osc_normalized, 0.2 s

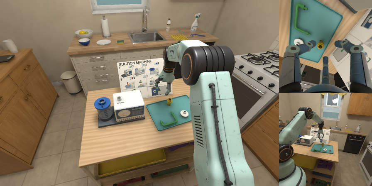R 567 -197 169, 0 1 -100, 99 -14 -1, 57, tips 0 -37 147, 31 18 146, -32 19 147. Base. Camera 48 180 704, 69 -27 -67, -36 -93 0

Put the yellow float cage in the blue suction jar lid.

[-0.023, -0.217, -0.158, -0.013, -0.006, -0.107, 0.19, 0.000, 0.000, 0.000, 0.000, 0.000, 0.000, 0.000, 0.000, 0.000, 0.000, 0.000, 0.000]
